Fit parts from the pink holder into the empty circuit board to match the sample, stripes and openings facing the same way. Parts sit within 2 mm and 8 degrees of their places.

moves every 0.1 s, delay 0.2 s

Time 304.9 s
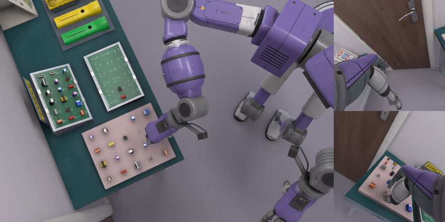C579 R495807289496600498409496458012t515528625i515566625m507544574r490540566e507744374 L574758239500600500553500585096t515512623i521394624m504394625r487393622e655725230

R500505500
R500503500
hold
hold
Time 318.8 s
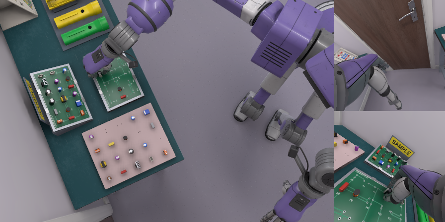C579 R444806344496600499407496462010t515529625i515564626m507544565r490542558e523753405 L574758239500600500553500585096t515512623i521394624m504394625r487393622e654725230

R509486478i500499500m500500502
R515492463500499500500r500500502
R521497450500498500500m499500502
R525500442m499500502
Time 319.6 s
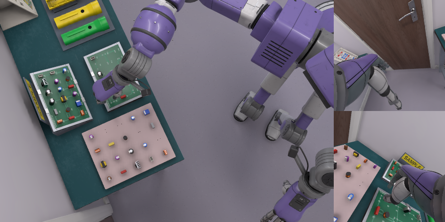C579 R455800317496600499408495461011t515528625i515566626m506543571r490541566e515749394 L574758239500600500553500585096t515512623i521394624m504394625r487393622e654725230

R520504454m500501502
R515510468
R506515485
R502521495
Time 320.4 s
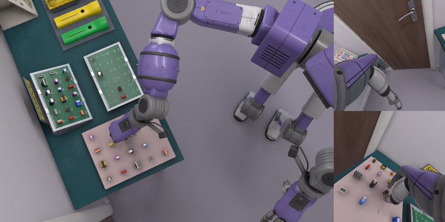C579 R467808290496600499409496458012t515528625i515566626m506544574r490541566e507743373 L574758239500600500553500585096t515512623i521394624m504394625r487393622e654726230

hold
hold
hold
Rt500506500i500495500
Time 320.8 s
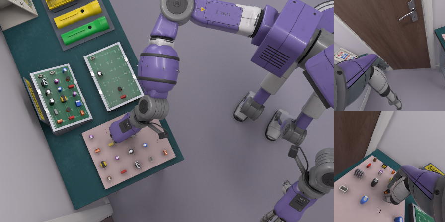C579 R467809289496600498409496458012t515528625i515566626m506544574r490541566e507744373 L574758239500600500553500585096t515512623i521394624m504394625r487393622e654726230

hold
Rt500506500i501494500
Rt500505500i501494500
Rt500505500i501494500
Rt500504499i500496499
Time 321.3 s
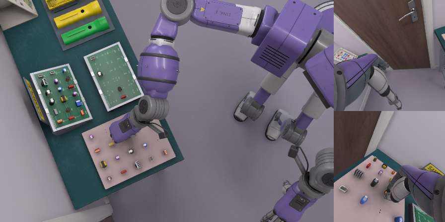C579 R467809290496600498409496458003t515534625i516560626m506544574r490541566e507744373 L574758239500600500553500585096t515512623i521394624m504394625r487393622e654726230

Rt500508497i501493497m500500497r500500498
Ri501493497r500500497
R500501500t501510497i502490497m500500497
R500502500m500500497r500500497
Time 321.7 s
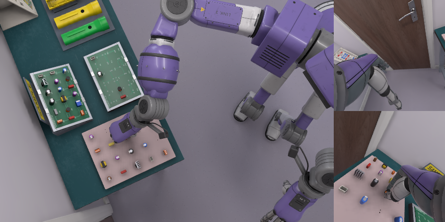C579 R467809290496600498409496458001t515535625i516559626m506544573r490541565e507744373 L574758239500600500553500585096t515512623i521394624m504394625r487393622e654726230

R500500500m500500497r500500497
R500496500
R500489500i501491497m500500497r500500497
R500480500
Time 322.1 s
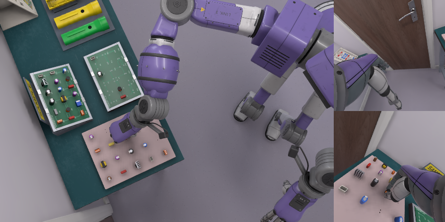C579 R467809290496600498409496458001t515535625i517558626m506544569r490541561e507744373 L574758239500600500553500585096t515512623i521394624m504394625r487393622e654726230

R500478500
R500484500m500500497r500501499
R500492500
hold
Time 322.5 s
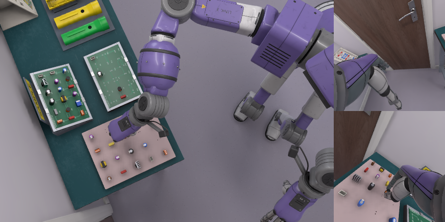C579 R467802290496600498409496458001t515535625i516558626m506544567r490541558e507742374 L574758239500600500553500585096t515512623i521394624m504394625r487393622e654726230

hold
R500500500
hold
R499498504
R499496511
R497495527
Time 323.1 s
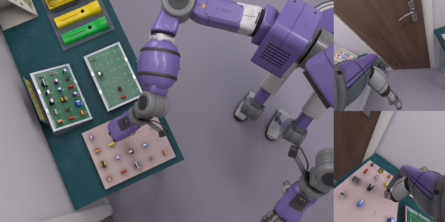C579 R467801290496600498409496458001t515535625i516558626m507544564r490542558e507742375 L574758239500600500553500585096t515512623i521394624m504394625r487393622e654726230

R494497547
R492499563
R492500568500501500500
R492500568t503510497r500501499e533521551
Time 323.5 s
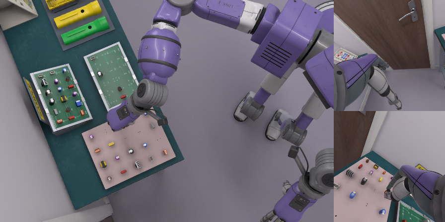C579 R466799301496600498409496458001t515535625i516558626m507544564r490542558e511745385 L574758239500600500553500585096t515512623i521394624m504394625r487393622e654726230

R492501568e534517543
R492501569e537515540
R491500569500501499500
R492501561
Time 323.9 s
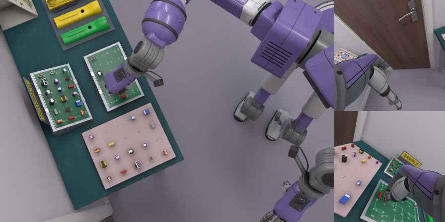C579 R462799330496600498409495459001t516535625i516558626m507544564r490542557e524754406 L574758239500600500553500585096t515512623i521394624m504394625r487393622e654726230

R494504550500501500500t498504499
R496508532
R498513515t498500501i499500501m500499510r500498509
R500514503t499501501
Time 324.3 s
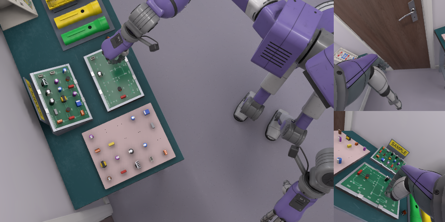C579 R459800355496600498409495460000t517541623i517553624m507544564r490543557e538759418 L574758239500600500553500585096t515512623i521394624m504394625r487393622e654726230

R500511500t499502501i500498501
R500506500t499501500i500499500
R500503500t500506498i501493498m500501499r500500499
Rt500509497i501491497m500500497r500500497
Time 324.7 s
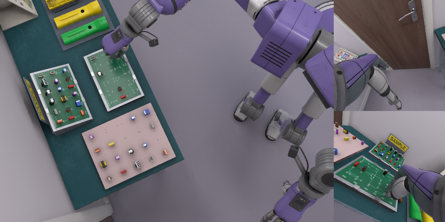C579 R459805359496600498408495460000t516541625i516554626m507543574r490541565e540761419 L574758239500600500553500585096t515512623i521394624m504394625r487393622e654726230

Rt500506498i501493498m500500497
Rt500505499i501495499m500500497r500500497
R500498500t500501499i500498499m500500499r500500499
R500496500t500494500i499505500m500500502r500500502
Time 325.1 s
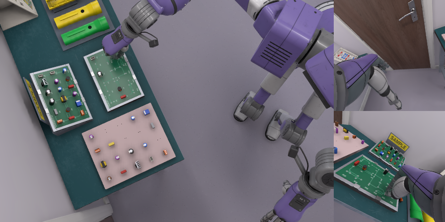C579 R459806359496600498408496460000t515542624i516553626m507543571r490541563e540761419 L574758239500600500553500585096t515512623i521394624m504394625r487393622e654726230

R498493502500502500500t500489500i498514501m500500504r500500504
R495490505500505500500t500490500i498514500
R489491512500511500500
R483494519500517500500i500504498
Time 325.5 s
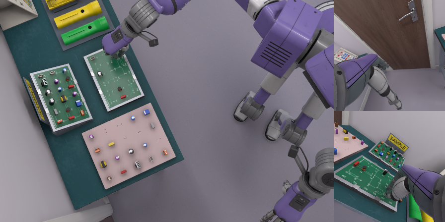C579 R459804359496600498408495461000t515536625i516554626m507543573r490540564e540761419 L574758239500600500553500585096t515512623i521394624m504394625r487393622e654726230

R479497524500522500500
R477499525501523500500
R479502523501521500500
R482505519500518500500
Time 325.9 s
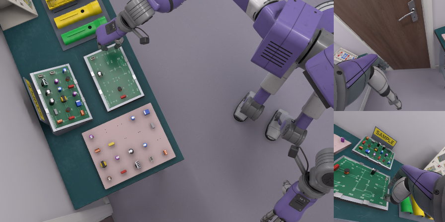C579 R453801367496600499402496482010t515529625i515564626m507544574r490541566e538760418 L574758239500600500553500585096t515512623i521394624m504394625r487393622e654726230

R489509512500511501500
R496512505
R499510501501501500500e499496500
R500507500
